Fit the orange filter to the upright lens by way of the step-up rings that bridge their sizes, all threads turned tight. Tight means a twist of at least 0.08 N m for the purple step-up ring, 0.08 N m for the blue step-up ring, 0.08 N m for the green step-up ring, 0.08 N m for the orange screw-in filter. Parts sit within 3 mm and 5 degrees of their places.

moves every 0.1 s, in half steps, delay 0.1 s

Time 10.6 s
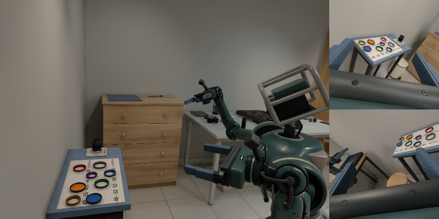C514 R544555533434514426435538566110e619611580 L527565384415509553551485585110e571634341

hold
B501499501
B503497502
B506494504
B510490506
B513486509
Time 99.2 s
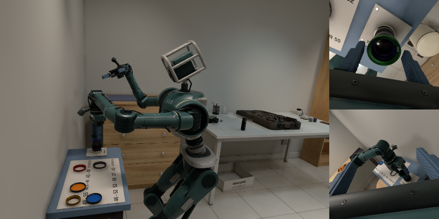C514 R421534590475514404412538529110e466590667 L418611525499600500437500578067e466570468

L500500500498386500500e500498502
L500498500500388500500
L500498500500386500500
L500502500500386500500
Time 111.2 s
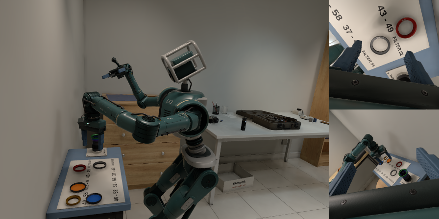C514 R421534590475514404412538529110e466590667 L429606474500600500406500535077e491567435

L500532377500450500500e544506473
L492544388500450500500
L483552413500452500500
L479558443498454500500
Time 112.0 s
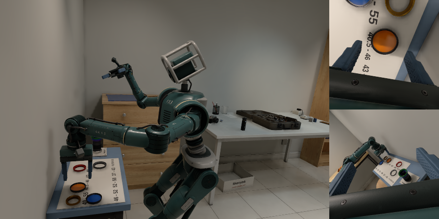C514 R421534590475514404412538529110e466590667 L426623440500600500404500471077e500573430

hold
L500498502500500502500
hold
hold
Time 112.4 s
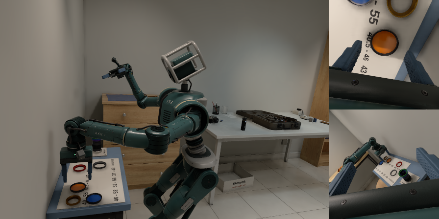C514 R421534590475514404412538529110e466590667 L426624440500600500405500469077e500574430

L498520500
L498540500
L500546500
L500534500
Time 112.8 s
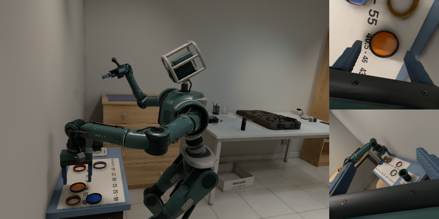C514 R421534590475514404412538529110e466590667 L426628440500600500405500469077e500575430

L502520500
hold
hold
hold
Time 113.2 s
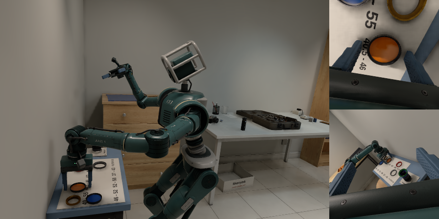C514 R421534590475514404412538529110e466590667 L426633440500600500405500469077e500577430

L500500500500500500478
hold
hold
hold
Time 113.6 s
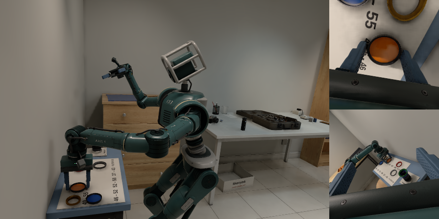C514 R421534590475514404412538529110e466590667 L426633440500600500405500469059e500577430

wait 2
L500500500500500498496
hold
L500500500500500500500
hold
